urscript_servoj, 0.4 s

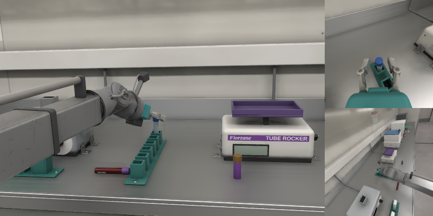R joints -35 157 146 -28 -30 -149, 858 507 985, 85 30 -44, 34 -94 1, 40. Torso joints 571. Camera 311 -313 1237, 56 80 -22, 81 -58 -4
servoj([-0.6085, 0.157, 0.146, -0.4932, -0.5219, -2.5964])
rq_move(110)
set_torso([0.571])

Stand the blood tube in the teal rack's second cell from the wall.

servoj([-0.6083, 0.157, 0.147, -0.4909, -0.5232, -2.5984])
set_torso([0.620])
